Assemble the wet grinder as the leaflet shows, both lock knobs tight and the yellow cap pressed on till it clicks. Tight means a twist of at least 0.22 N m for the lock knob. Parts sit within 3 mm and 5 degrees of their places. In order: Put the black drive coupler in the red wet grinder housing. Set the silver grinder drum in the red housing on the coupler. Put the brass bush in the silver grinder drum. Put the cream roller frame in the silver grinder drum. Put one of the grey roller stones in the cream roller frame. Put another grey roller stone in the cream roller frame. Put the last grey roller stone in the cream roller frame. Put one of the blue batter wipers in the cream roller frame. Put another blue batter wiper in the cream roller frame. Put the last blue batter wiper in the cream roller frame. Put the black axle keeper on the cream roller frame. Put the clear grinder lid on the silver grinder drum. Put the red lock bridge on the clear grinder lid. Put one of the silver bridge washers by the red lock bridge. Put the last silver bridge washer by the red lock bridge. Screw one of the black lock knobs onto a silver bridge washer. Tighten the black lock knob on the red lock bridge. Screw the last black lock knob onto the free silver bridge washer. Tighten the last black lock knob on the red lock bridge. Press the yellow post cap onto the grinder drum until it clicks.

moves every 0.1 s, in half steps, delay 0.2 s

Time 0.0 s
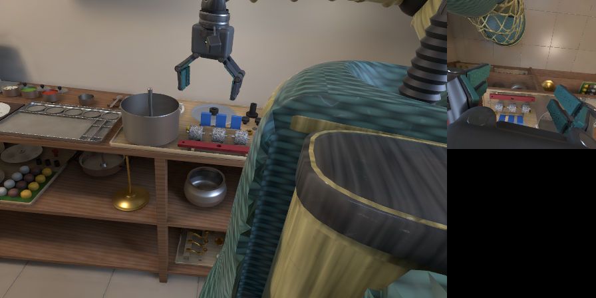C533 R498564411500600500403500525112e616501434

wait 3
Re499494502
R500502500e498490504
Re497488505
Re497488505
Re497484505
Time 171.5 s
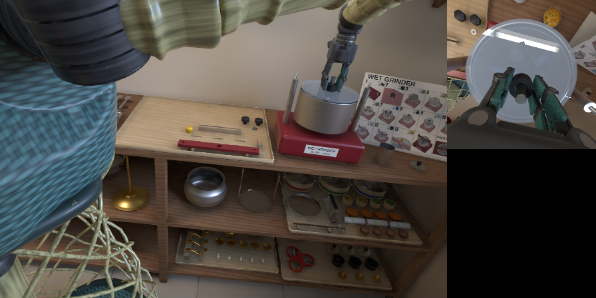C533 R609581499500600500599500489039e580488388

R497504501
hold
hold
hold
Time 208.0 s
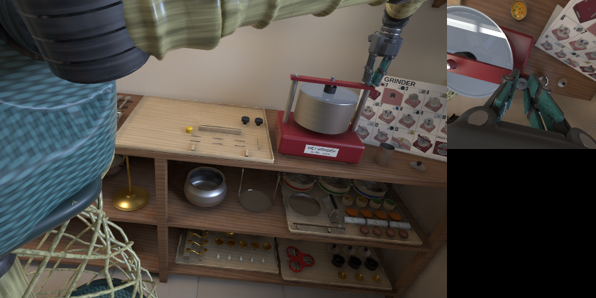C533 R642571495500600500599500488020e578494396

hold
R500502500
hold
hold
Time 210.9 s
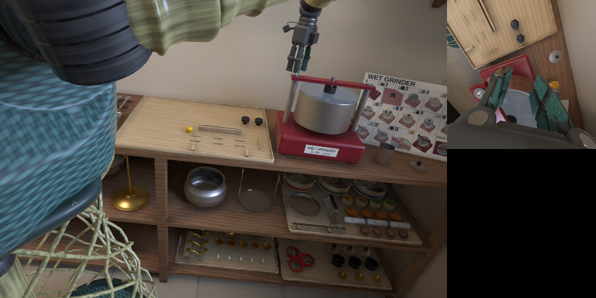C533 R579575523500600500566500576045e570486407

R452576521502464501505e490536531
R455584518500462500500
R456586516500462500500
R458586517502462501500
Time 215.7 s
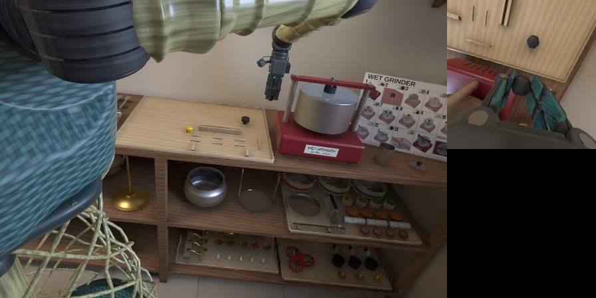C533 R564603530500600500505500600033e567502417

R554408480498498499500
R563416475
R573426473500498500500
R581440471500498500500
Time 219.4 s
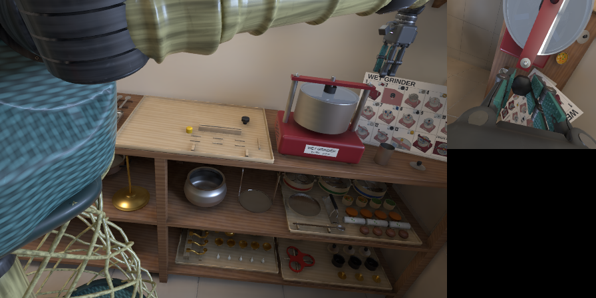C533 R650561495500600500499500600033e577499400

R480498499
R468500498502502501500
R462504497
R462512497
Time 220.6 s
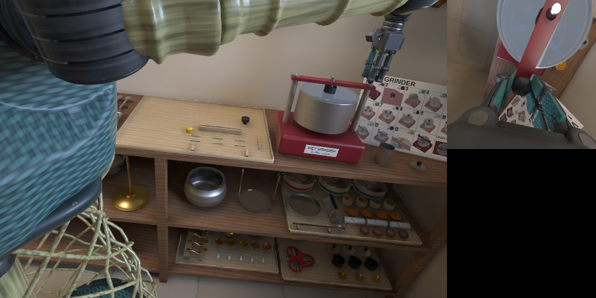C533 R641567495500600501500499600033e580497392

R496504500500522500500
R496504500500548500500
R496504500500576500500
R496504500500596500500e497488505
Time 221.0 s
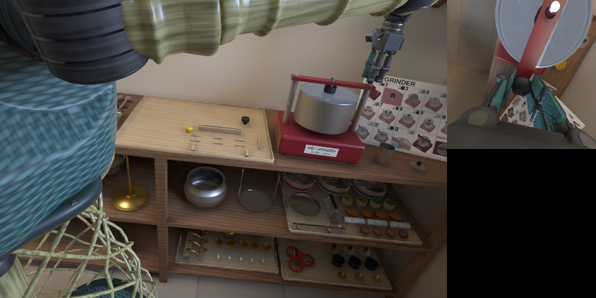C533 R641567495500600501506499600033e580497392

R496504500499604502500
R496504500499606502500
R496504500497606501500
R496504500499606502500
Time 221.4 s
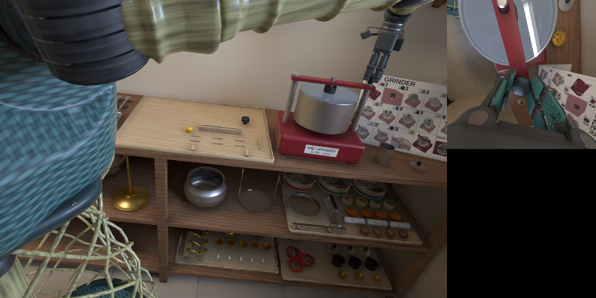C533 R641567495500600501566499575033e579495393

R496504500500606500500
R496504500497608501500
R496504500499608502500
R496504500499606502500
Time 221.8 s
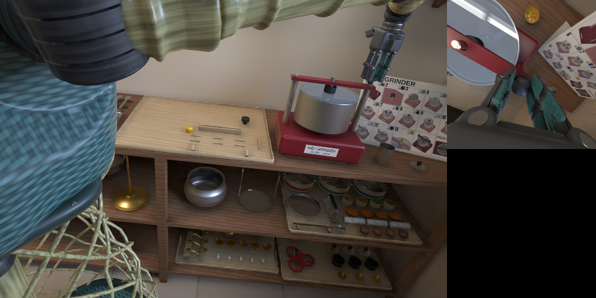C533 R641567495500600501600499506033e579493393

R496504500499606502500e492484512
R496504500499606502500
R496504500499606502500
R496504500499606502500
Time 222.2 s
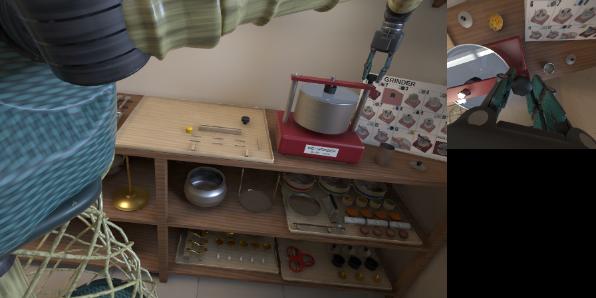C533 R641567495500600501574500433033e577490395

R496504500499606502500
R496504500499606502500
R496504500499606502500
R496504500499608502500
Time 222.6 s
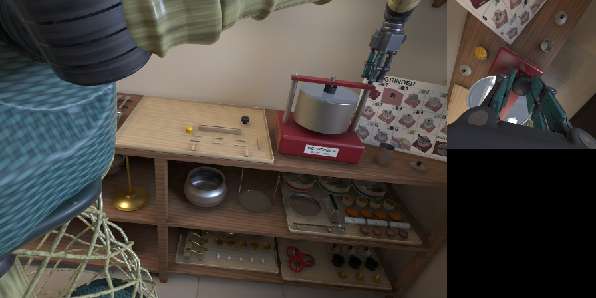C533 R642567495500600501504501400033e576487397

R496504500499608502500
R496504500499604502500
R496504500499592502500
R496504500499578502500e489486513
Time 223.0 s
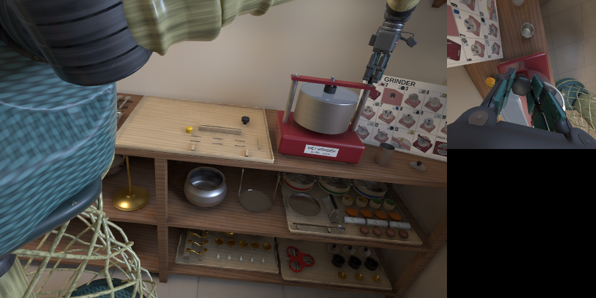C533 R641567495500600501431501428033e574484398

R496504500499564502500
R496504500497548501500
R496504500497526501500
hold
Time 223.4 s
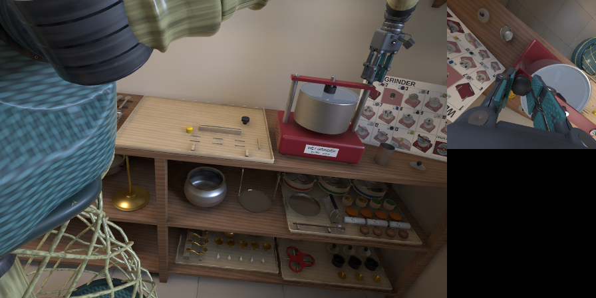C533 R641567495500600501402500479033e572481400

hold
R496504498499500502510
hold
hold
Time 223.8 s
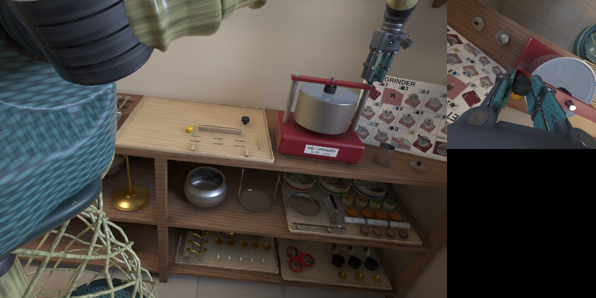C533 R641567495500600501400500490033e572481401

hold
R499498502500496500500
R497498501500478500500
R498498499500454500500
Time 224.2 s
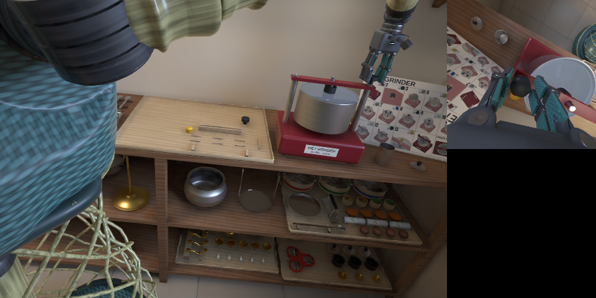C533 R641568495500600500400500490043e572481401

R498500499500426500500e511516486
R499500502500404500500
R499498502500396500500
R499498502502396501500
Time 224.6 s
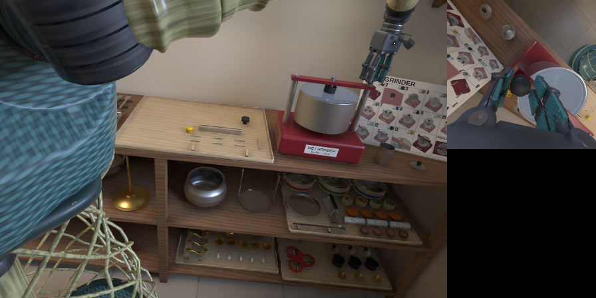C533 R641568495500600500409500458043e573483399

R497498501502396501500
R498498499501396498500
R498500499501394498500
R497500501500394500500
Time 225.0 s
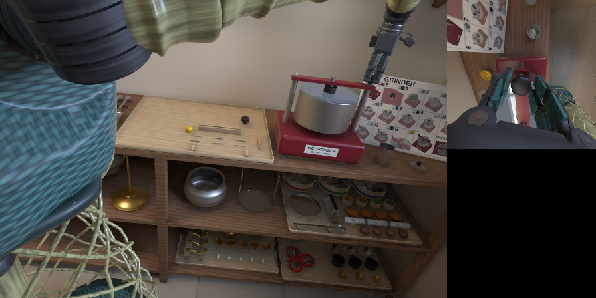C533 R641568495499600500466500406043e576487397

R499500502500396500500
R499498502500396500500
R498498499500396500500
R498498499500396500500
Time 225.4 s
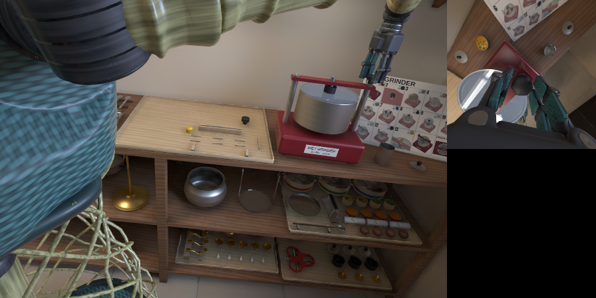C533 R641568495500600500544500410043e577490395

R498500499499396502500
R499500502499396502500
R499500502502394501500
R497498501502394501500
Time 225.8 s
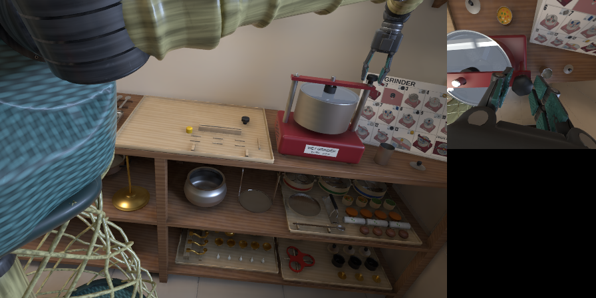C533 R641568495500600500595500468043e578493394

R498498499500396500500
R498498499500396500500
R499500502500396500500
R499498502500394500500e500506500
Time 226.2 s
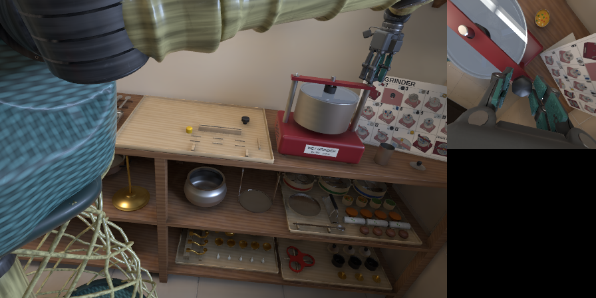C533 R641568495500600500589500545043e579495393

R498500499500396500500
R497498501500398500500e507528490
R497498501500400500500
R500500500500408500500
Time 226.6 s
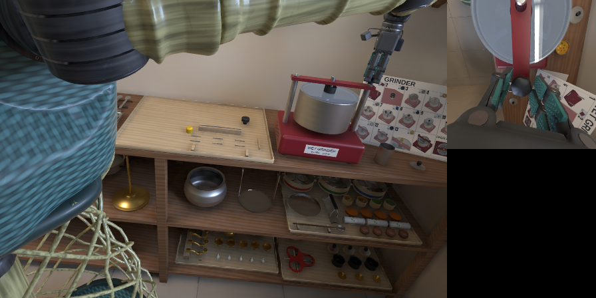C533 R641568495500600500530500595043e580497392

R499500502500420500500
R497500501500436500500
R497498501500452500500
R498498499500472500500
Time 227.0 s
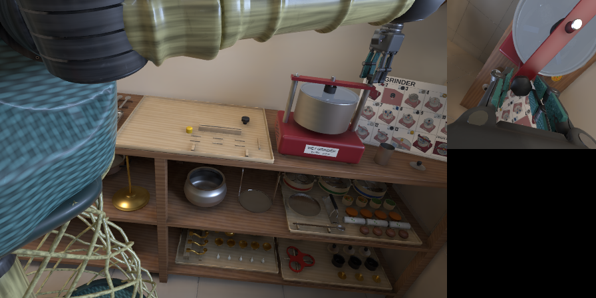C533 R641568495500600500463500593043e581501391

hold
hold
R497498501500500500460
R497498501500500500460
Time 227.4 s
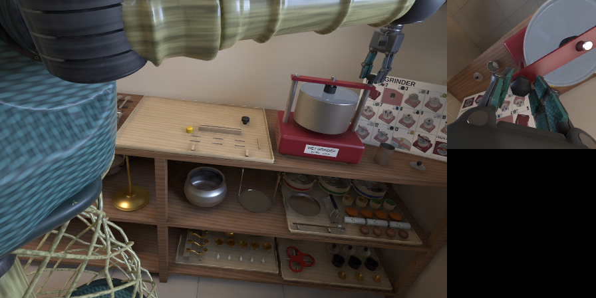C533 R641568495500600500442500581043e581502391

R499498502500500500463
hold
hold
R499498502500518500500
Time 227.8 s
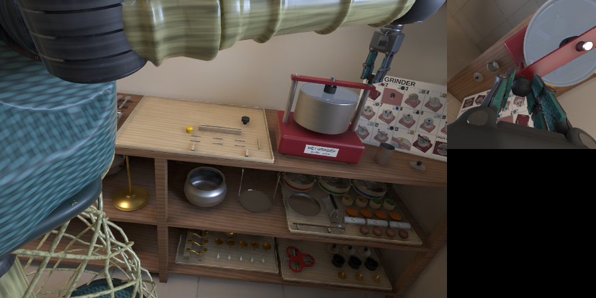C533 R641568495500600500442500581033e581502391

R499498502500544500500
R497498501500570500500
R497498501501588498500
R497498501500598500500
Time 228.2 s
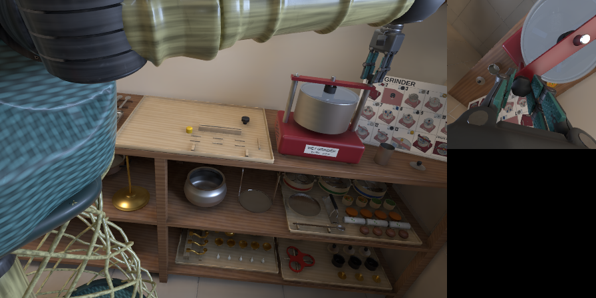C533 R641568495500600500455500589033e581502391

R497498501500600500500
R497498501500600500500
R498498499500600500500
R499498497500600500500
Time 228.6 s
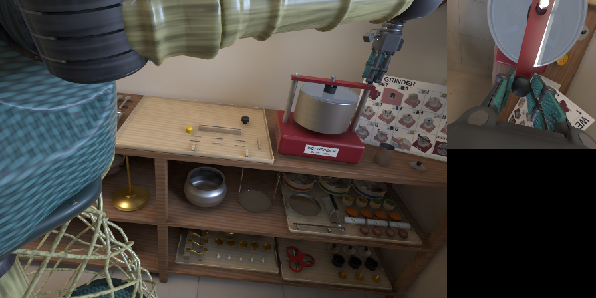C533 R641568495500600500524500597033e581500391

R499498497500602500500
R499498497498602499500e495484506
R499498497498602499500
R497498496500604500500
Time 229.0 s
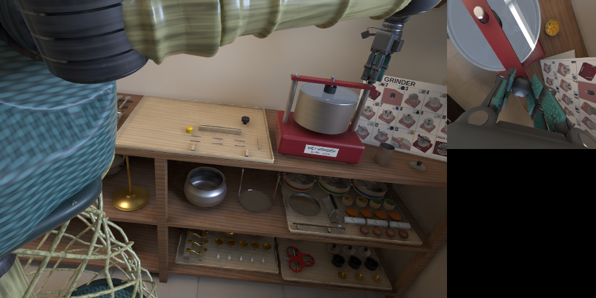C533 R641568495500600501584500554033e580498392

R497498496500604500500
R497498496497604501500
R497498496497606501500
R495498496499606502500
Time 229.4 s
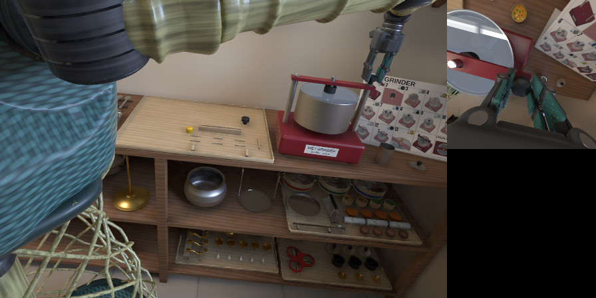C533 R642568495500600501598500479033e580496392

R495498496499604502500
R495498497499604502500
R494498499499606502500
R494498499499606502500
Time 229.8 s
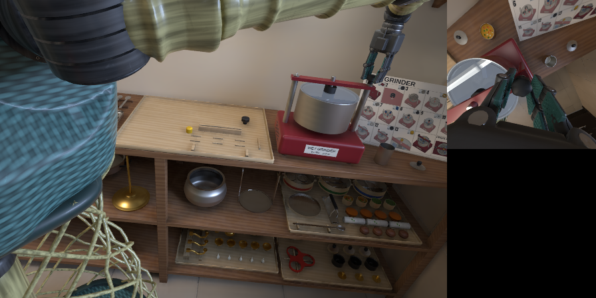C533 R642568495500600501554501416033e579493393

R494498499499606502500
R494498499499604502500
R494498499499604502500
R494498499499606502500
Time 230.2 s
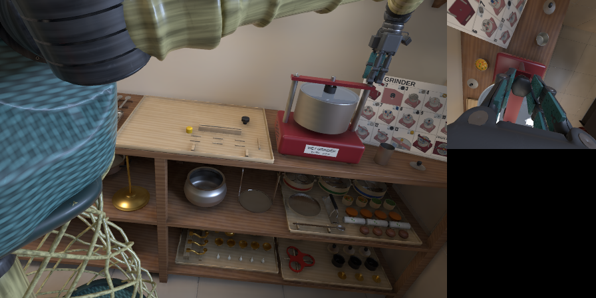C533 R642568495500600501477501403033e578491394

R496498500499600502500
R496498500499588502500
R495498502499572502500
R495498502499556502500
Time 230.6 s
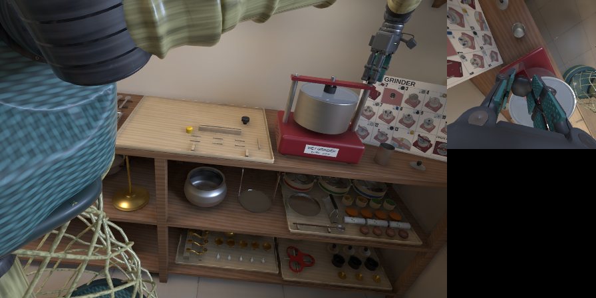C533 R642568495500600500415501447033e577489396

R495498502499540502500e492490507
R495498502499520502500
hold
hold
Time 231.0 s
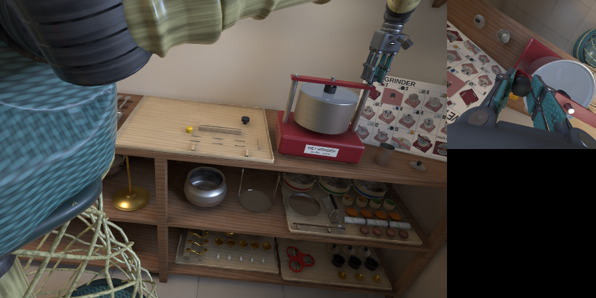C533 R641568495500600500401500488033e575486397

R496498500499498502510
hold
hold
R500498500500500500500
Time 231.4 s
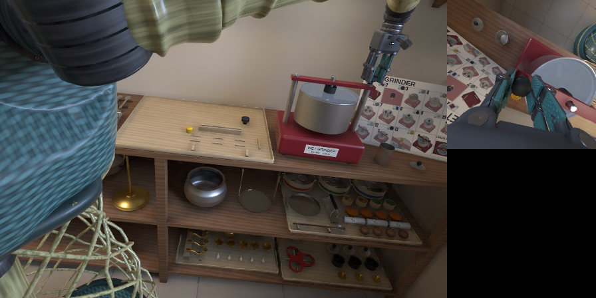C533 R641568495500600500400500491034e575486397

R501500498500492500500
R501500498500470500500
R500498500500444500500
R497498501502418501500
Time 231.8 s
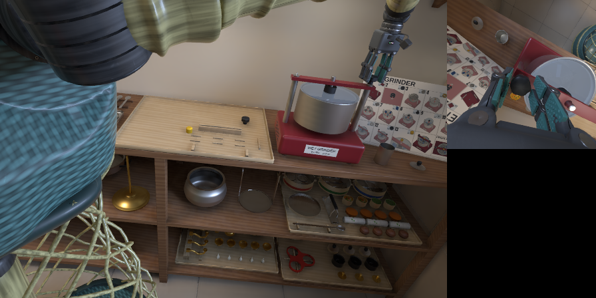C533 R641568495500600500401500488043e575486397

R498498499502402501500
R498500499500396500500
R498500504500394500500
R498500504500394500500
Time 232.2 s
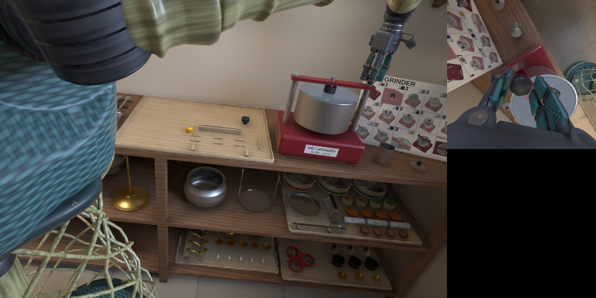C533 R641568495500600501423500436043e577488395

R496498503500396500500
R498498499500396500500
R498500499502396501500
R500500500502394501500
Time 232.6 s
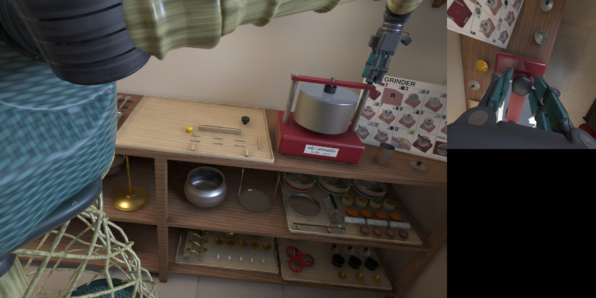C533 R641568495500600500492500400043e578492395

R499498502500394500500
R497498501501396498500
R496498500500396500500
R498498499500396500500
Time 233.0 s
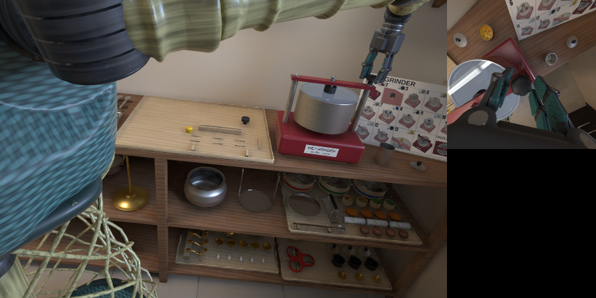C533 R641568495500600500565500424043e579494394

R500500500500396500500
R499500502500396500500
R499498502500398500500
R498498499500400500500
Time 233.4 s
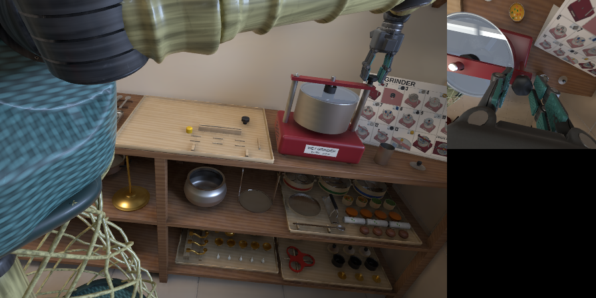C533 R641568495500600500600500493043e580497392

R498500499500400500500
R497500501500400500500
R499498502500400500500
R497498501500400500500
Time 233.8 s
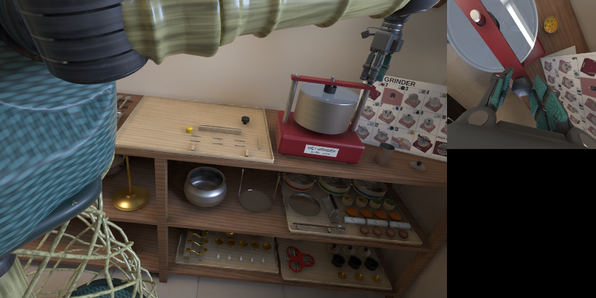C533 R641568495500600500576500564043e580499392

R498498499500400500500
R498500499500402500500
R499498502500410500500e504518497
R499500502500420500500
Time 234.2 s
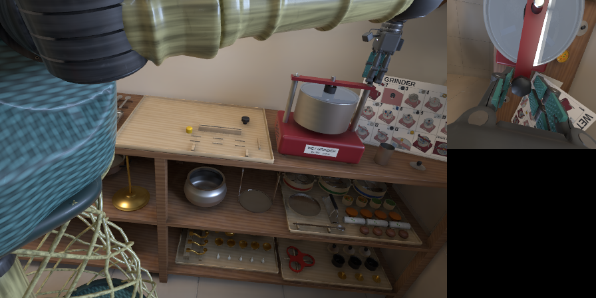C533 R641568495500600500511500599043e581500391

R500500500500436500500
R498498499500452500500
R497498501500472500500
R497500501500490500500
